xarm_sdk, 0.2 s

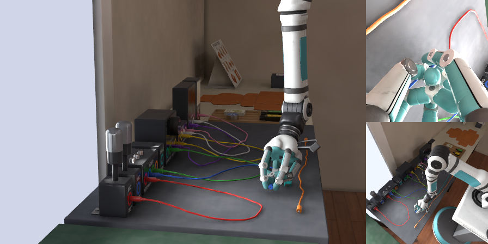R 447 253 23, 22 66 -72, 97 -10 21, 13, tips 0 12 126, 6 -8 144, 2 14 146, 14 -10 105, 22 8 82. Base. Camera 407 1730 519, 18 -96 -21, -98 -19 0
arm.set_servo_cartesian([446.6, 252.8, 23.3, 163.5, -41.6, 95.3])
arm.set_gripper_position(72)
arm.move_thumb(0.0, 12.4, 125.8)
arm.move_index(6.2, -8.1, 143.8)
arm.move_middle(2.0, 14.0, 145.6)
arm.move_ring(14.2, -10.3, 104.9)
arm.move_little(21.9, 8.2, 81.5)
base.move(0.0, 0.0, 0.0)

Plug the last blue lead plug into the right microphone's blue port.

arm.set_servo_cartesian([456.1, 285.5, 33.2, 163.5, -41.5, 90.2])
arm.set_gripper_position(96)
arm.move_thumb(0.0, 28.2, 100.0)
arm.move_index(-0.7, 2.4, 137.8)
arm.move_middle(0.4, -0.3, 138.9)
arm.move_ring(11.9, -17.5, 93.4)
arm.move_little(20.3, 6.7, 93.5)
